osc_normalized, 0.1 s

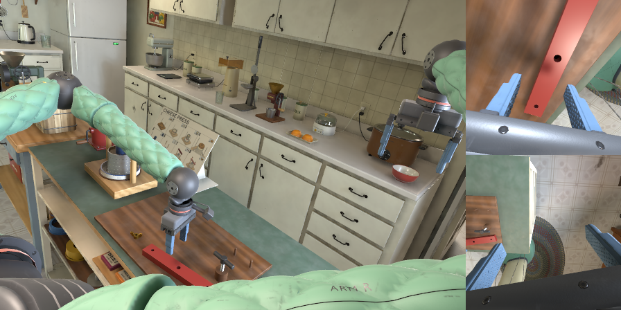R 740 -574 514, 0 0 -100, 0 -100 0, 110. L 592 -74 101, 0 0 -100, -100 -5 0, 60. Base. Camera -30 -499 749, 83 38 -41, 48 -87 15

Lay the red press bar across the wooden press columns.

[0.000, 0.002, 0.001, 0.000, 0.000, 0.000, -1.00, -0.027, -0.042, -0.062, 0.004, 0.000, -0.051, -0.09, 0.000, 0.000, 0.000]
